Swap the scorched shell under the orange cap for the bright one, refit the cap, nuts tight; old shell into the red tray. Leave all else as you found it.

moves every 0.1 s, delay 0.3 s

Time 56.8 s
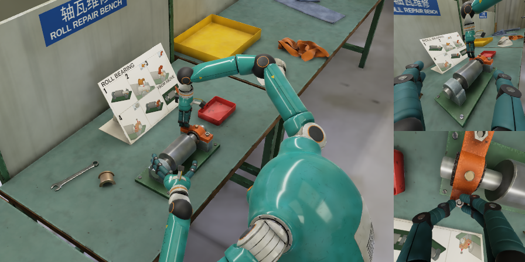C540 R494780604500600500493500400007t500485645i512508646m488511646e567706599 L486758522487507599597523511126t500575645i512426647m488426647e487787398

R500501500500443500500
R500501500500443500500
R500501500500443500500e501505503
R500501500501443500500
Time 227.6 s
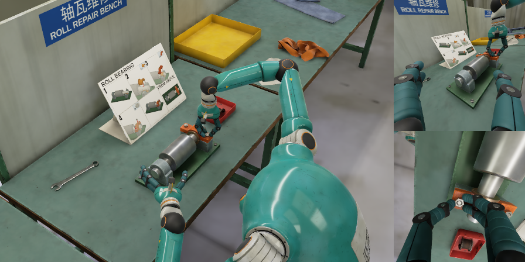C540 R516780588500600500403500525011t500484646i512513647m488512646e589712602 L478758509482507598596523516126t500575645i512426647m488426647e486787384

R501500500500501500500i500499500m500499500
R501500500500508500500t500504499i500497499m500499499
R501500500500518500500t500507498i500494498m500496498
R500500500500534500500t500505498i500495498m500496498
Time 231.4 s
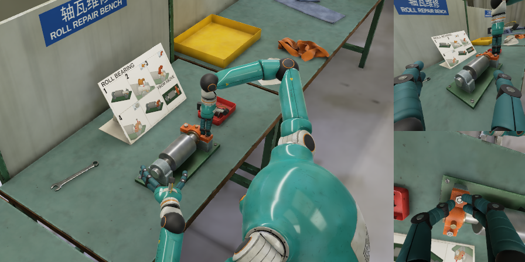C540 R516775589500600500472500404017t500482645i512516647m488516647e590711601 L478758509482507598596523516126t500575645i512426647m488426647e485787384

R500500500
hold
hold
Rt500492503i500508503m500508503
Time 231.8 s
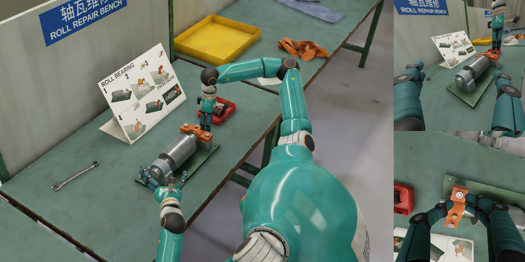C540 R516771588500600500472500404020t500481645i512518646m488518646e590710601 L478758509482507598596523516126t500575645i512426647m488426647e485787384

Rt500474506i500526505m500526505
Rt500457504i500544503m500542503
Rt500454497i500546497m500543498
Rt500467494i500533495m500533495
hold
Ri500506498
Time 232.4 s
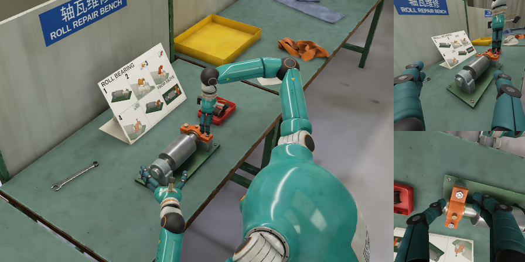C540 R516771588500600500472500404083t500449651i512550652m488549652e590710601 L478758509482507598596523516126t500575645i512426647m488426647e485787384

hold
R500500500500498500500t500504500i500496500m500497500
R500501500500487500500t500513500i500488500m500489500
R500502500500474500500m500489500
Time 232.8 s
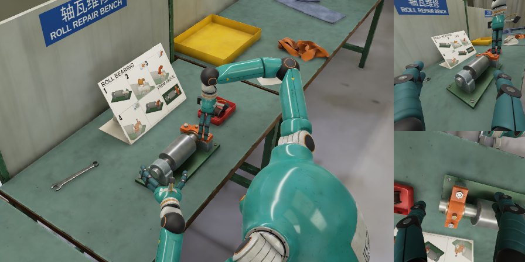C540 R516771588500600500472500404126t500425646i512574647m488573647e590710601 L478758509482507598596523516126t500575645i512426647m488426647e485787384

R500502500500462500500t500510499i500490499m500490499
R500503500500454500500t500507499i500490499m500490499
R500503500500450500500t500506500i500490500m500489500
R500503501500448499500t500505500i500489500m500488500
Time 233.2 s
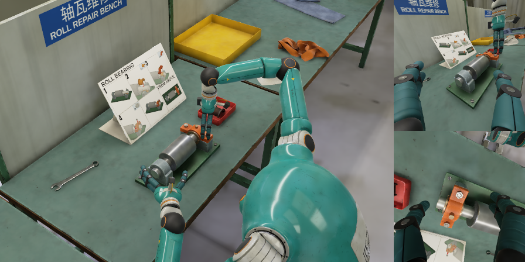C540 R516771588500600500498500400108t500437646i512562647m488562647e590710601 L478758509482507598596523516126t500575645i512426647m488426647e485787384

R500503500500447499500t500506500i500488498m500488498
R500504500500447500500t500507500i500489495m500488494
R500504500500448500500t500508500i500488489m500487488
R500504500500449500500t500509499i500487486m500487486
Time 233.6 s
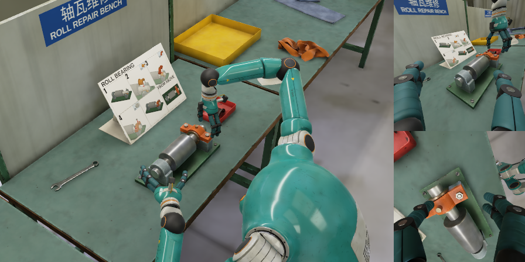C540 R516772589500600500567500426088t500444645i512550647m488549647e589710601 L478758509482507598596523516126t500575645i512426647m488426647e485787384

R499504500500448500500t500509496i500489489m500489490e499504502
R500504500500448500500t500509492i500490494m500490495
R501505501500448500500t500510488i500490498m500491498
R500504500500448500500t500512488i500494500m500494500
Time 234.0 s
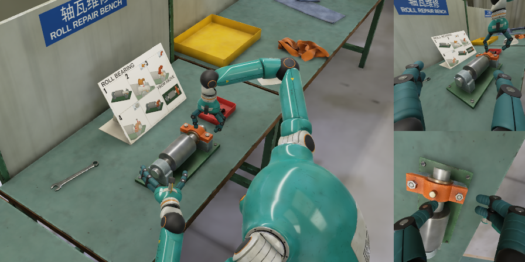C540 R516774588500600500600500494061t500454645i512533634m488532634e589711602 L478758509482507598596523516126t500575645i512426647m488426647e486787384

R500505500500452500500t500510492i500495500m500495500
R499505500500459500500t500507496i500496500m500496500
R500503500500475500500t500505499
Rt500505500
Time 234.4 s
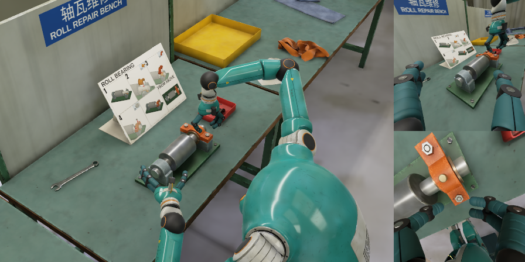C540 R516776589500600500576500565038t500468632i512523631m488523631e589711602 L478758509482507598596523516126t500575645i512426647m488426647e486787384

hold
Rt500504499i500499499m500499499
Rt500503500i500499500m500501500
Rt500501500m500499500
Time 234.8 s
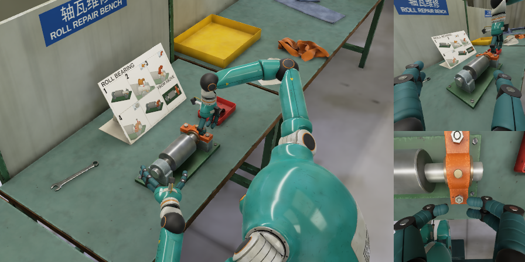C540 R516777589500600500553500585028t500475630i512520631m488519631e589711602 L478758509482507598596523516126t500575645i512426647m488426647e486787384

Rt500502499i500497499m500497499
Rt500502500i500501500m500500501
R500501500i500501500m500501500
R500510500500503500500
R500519499500505500500m500501500
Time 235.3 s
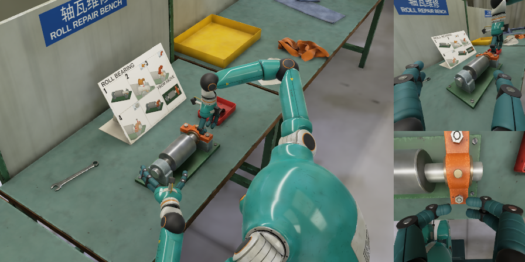C540 R516777589500600500553500585022t500479629i512518630m488518630e589711602 L478758509482507598596523516126t500575645i512426647m488426647e486787384

R500519499500504500500
R500513500
R500507500
R500503500
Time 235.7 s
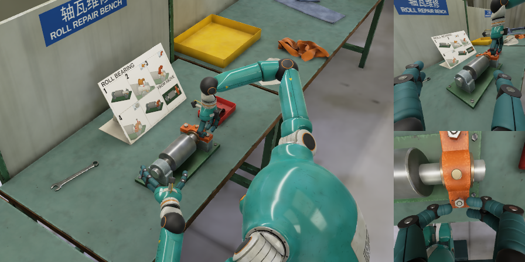C540 R516783588500600500558500582023t500479629i512519630m488519630e588712602 L478758509482507598596523516126t500575645i512426647m488426647e486787384

hold
hold
R500500500500501500500t500504500i500496500m500496500
Rt500505500i500495500m500495500
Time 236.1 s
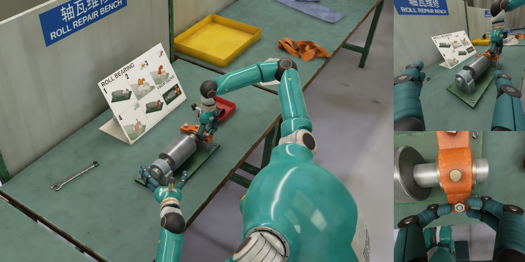C540 R516785588500600500558500582023t500479630i512519630m488519630e588712602 L478758509482507598596523516126t500575645i512426647m488426647e486787384

Rm500495500
Rt500503500i500495500m500495500
Rt500498500i500495500m500495500
Ri500495500m500495500
Ri500495500m500498500
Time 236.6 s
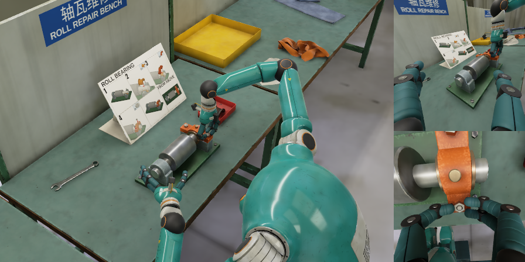C540 R516785588500600500558500581014t500484630i512515630m488515630e588712602 L478758509482507598596523516126t500575645i512426647m488426647e486787384

Ri500495500m500501500
Ri500495500
R500500499500501500500i500495500
R500500499500508500500t500509496i500495496m500493497
R500500499500515500500t500515491i500490492m500488493
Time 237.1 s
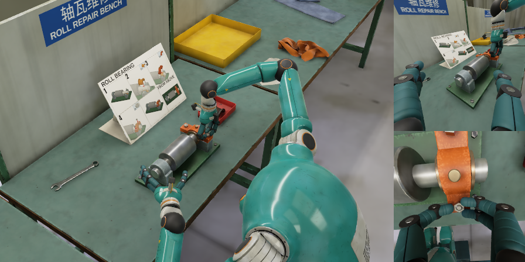C540 R516785589500600500558500581012t500482630i512509631m488512631e588712602 L478758509482507598596523516126t500575645i512426647m488426647e486787384

R500500499500519500500t500519488i500485489m500484491
R500499499500520500500t500516490i500487490m500485491
R500499499500521500500t500517490i500485490m500483491
R500500499500521500500t500518489i500484489m500482490
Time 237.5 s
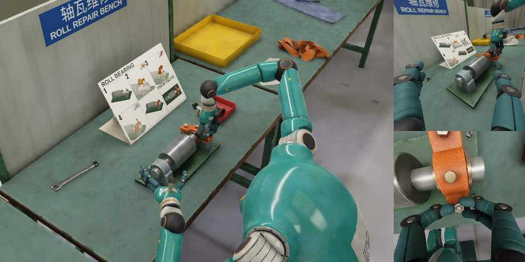C540 R516785589500600500570500572008t500485628i512508631m488512630e588712602 L478758509482507598596523516126t500575645i512426647m488426647e486787384

R500500499500521500500t500518488m500482489
R500500499500521500500
R501500499500520500500
R501500499500520500500i500489492m500480487
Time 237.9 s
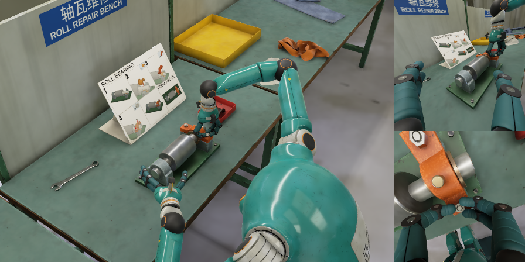C540 R516785589500600500588500548007t500485629i512507632m488512631e588711602 L478758509482507598596523516126t500575645i512426647m488426647e486787384

R501501499500521500500i500495497m500479486
R501501499500520500500i500497499
R501501499500512500500
Ri500499499m500477484
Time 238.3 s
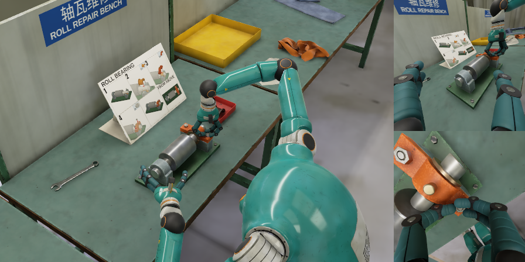C540 R516785589500600500598500519003t500486629i512499627m488513632e588711602 L478758509482507598596523516126t500575645i512426647m488426647e486787384

R501502499500502499500
hold
Rt500513492i500501500m500482489
Rt500505497i500501500m500493497
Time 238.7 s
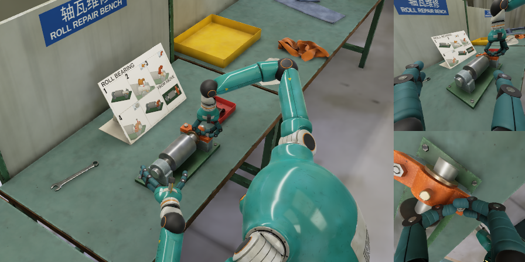C540 R516784589499600500600501506002t500487629i512498628m488514633e588711602 L478758509482507598596523516126t500575645i512426647m488426647e486787384

Rt500499500m500501500
Rt500497500i500502500m500502500
R502500499t500496500i500504500m500504500
R502493499500497498500t500494500i500506500m500504500
R501485499500492498500t500488502i500518502m500507499
R499482500501485499500t500493500i500519502m500503498
R500485500500481500500t500498500i500515502
R500491500500487500500i500507502m500499499
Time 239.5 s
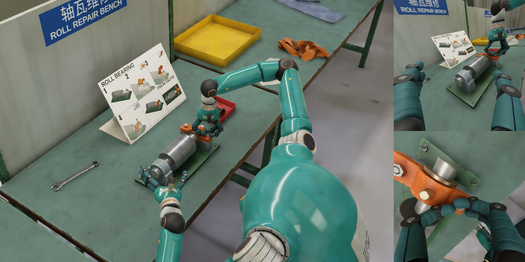C540 R516782588500600500600500509010t500483629i512502627m488518633e589711602 L478758509482507598596523516126t500575645i512426647m488426647e486787384

Rt500502500
Ri500501501
hold
hold
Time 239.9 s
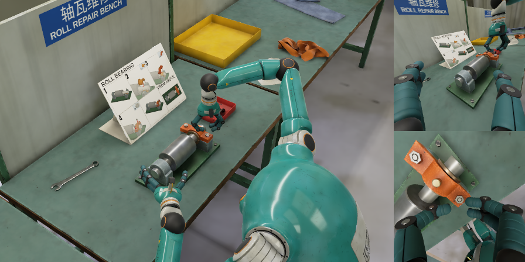C540 R516777588500600500596500529024t500478629i512519630m488520631e589711601 L478758509482507598596523516126t500575645i512426647m488426647e486787384

hold
R487495509500488500500e489497498
R473491518500476500500e476493495
R461495525500466499500
R455500529500460500500
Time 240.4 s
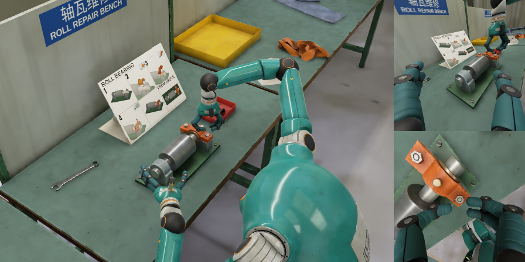C540 R514776590500600500594500535023t500479629i512519630m488520631e587710601 L478758509482507598596523516126t500575645i512426647m488426647e486787384

R462505525500466500500
R474508518500476501500
R487506509500487501500
R496502503
